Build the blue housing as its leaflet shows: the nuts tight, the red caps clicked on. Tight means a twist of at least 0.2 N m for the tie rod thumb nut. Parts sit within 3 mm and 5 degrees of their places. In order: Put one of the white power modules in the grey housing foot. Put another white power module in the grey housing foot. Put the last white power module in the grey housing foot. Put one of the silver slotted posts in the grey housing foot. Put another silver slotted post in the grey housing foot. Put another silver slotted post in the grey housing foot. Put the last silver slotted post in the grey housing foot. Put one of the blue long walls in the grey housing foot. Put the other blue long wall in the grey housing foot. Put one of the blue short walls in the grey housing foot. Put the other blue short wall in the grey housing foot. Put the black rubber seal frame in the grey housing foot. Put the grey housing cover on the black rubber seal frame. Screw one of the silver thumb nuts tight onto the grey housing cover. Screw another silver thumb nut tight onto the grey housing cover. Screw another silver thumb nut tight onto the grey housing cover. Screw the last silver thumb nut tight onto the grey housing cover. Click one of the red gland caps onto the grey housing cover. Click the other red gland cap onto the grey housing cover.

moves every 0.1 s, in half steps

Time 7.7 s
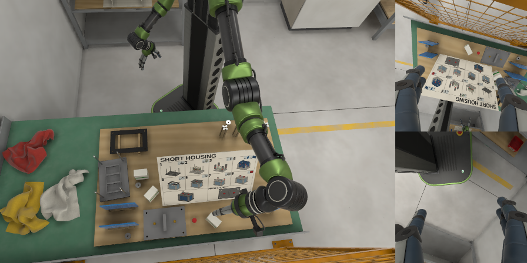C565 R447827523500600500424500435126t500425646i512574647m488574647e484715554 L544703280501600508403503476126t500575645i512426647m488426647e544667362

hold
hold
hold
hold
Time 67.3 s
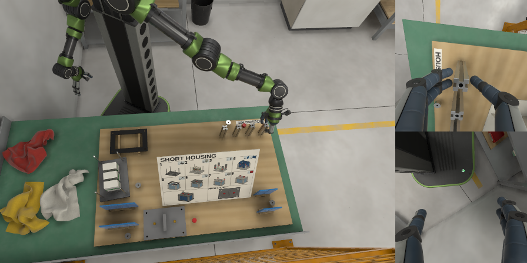C565 R342848488500600500458500409126t500425646i512574647m488574647e362736531 L605780389500600500511500401030t500525645i512477647m488477646e523701430

Lt500496500i500505500m500505500
Lt500496500i500505500m500505500
Lt500496500i500505500m500505500
Lt500496501i500505500m500505500
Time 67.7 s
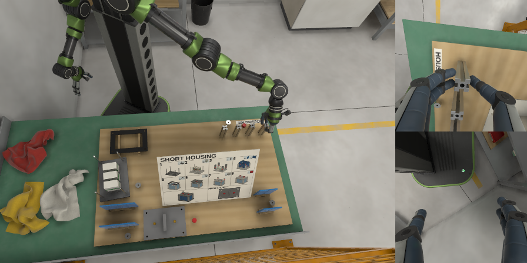C565 R342848488500600500458500409126t500425646i512574647m488574647e362736531 L605780389500600500511500401021t500521646i512483647m488483647e523701430

Lt500501500i500502500m500499500
Lt500495498i500504498m500504498
Lt500489496i500508497m500508497
Lt500485494i500511496m500512496
hold
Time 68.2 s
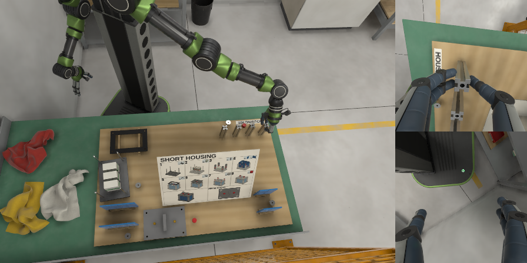C565 R342848488500600500458500409126t500425646i512574647m488574647e362736531 L605780389500600500511500401018t500519645i512484646m488484646e523701430

L498490500i500512496
L498460499498500499500
L492428492498502499500
L473416466498508499500
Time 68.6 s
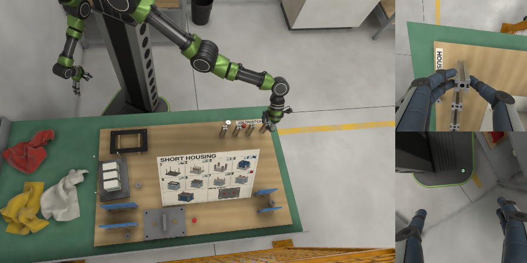C565 R342848488500600500458500409126t500425646i512574647m488574647e362736531 L604773389500600499511499401018t500519644i512484647m488483646e520704431

L449424435500516498500
L420442419500522500500
L398456422500526500500
L382466441500526500500
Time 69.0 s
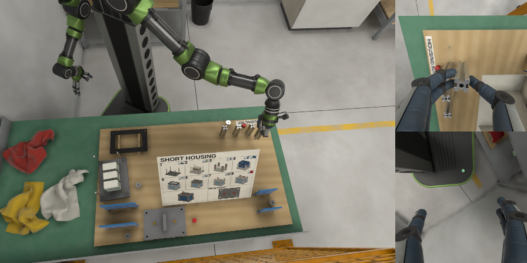C565 R342848488500600500458500409126t500425646i512574647m488574647e362736531 L593764377501600499500499400018t500519644i512483647m488483646e512712427

L371470456500526500500
L366472468500526502500
L365474472500526502500
L366476474500524502500
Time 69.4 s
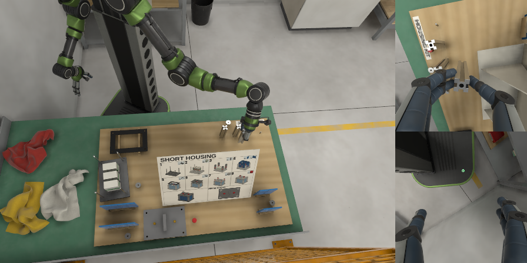C565 R342848488500600500458500409126t500425646i512574647m488574647e362736531 L568759369501600499483499402018t500519644i512483647m488483646e498724426

L364478476500524502500
L364478476500526502500
L365478478500526502500
L365478478500526502500
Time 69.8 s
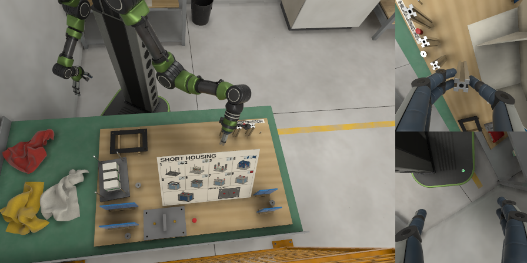C565 R342848488500600500458500409126t500425646i512574647m488574647e362736531 L545755365501600499468500405018t500519644i512483647m488483646e485731427

L365478478500524502500
L365478478500524502500
L364476476500524502500
L364476476500526502500
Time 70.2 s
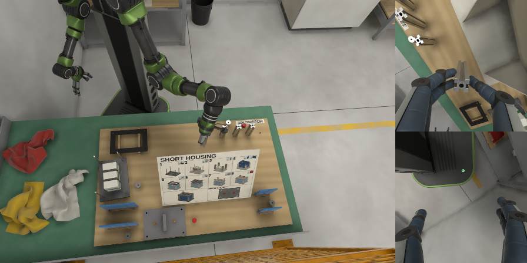C565 R342848488500600500458500409126t500425646i512574647m488574647e362736531 L522752361501600499455500411018t500519644i512483647m488483646e474736428

L364476476500526502500
L365478478501526504500
L365478478499524502500
L365478478499524502500
